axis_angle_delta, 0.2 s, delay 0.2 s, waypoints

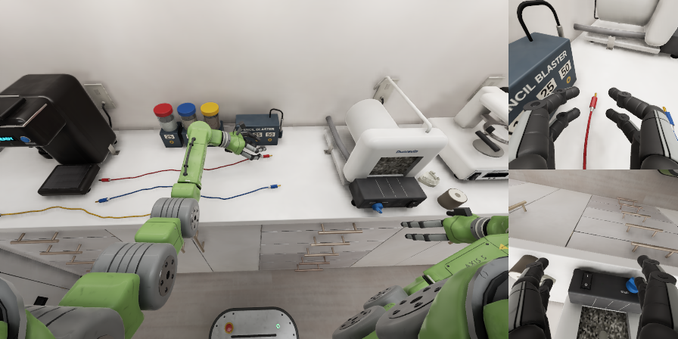R 360 -556 77, 47 -3 -88, -16 98 -12, 126, tips 18 -74 147, 18 74 147, -18 74 147, -18 -74 147. L 717 -37 73, 27 -80 -54, -95 -32 1, 41, tips 18 29 146, 18 -28 146, -18 -28 146, -18 28 146. Base. Camera 111 -5 680, 63 -2 -78, -3 -100 0

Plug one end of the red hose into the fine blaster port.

right position: 0.0 -0.2 0.1; rotation: -0.65 -0.07 -0.76 0.4; ring: 0.0 0.0 0.0
left position: 0.0 -0.2 -0.8; rotation: -0.42 -0.84 0.35 0.5; gripper: 4.3; thumb: 0.0 0.0 0.0; index: 0.0 -0.2 0.0; middle: 0.0 -0.2 0.0; ring: 0.0 0.2 0.0
base: 0.0 0.0 0.0
